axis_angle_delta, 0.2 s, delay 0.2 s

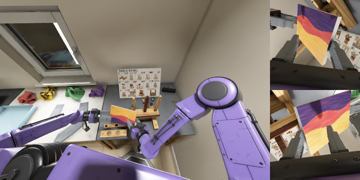R 338 85 201, 64 58 -50, -45 82 36, 52. L 341 253 199, 37 -88 -30, 70 48 -53, 71. Base. Camera 125 19 787, 63 15 -77, 23 -97 0

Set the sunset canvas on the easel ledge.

right position: 1.8 -7.6 1.4; rotation: 0.14 -0.85 0.51 18.8; gripper: 5.0
left position: -1.7 -9.1 1.9; rotation: -0.03 -0.95 0.30 16.5; gripper: 7.0
base: 0.0 0.0 0.0
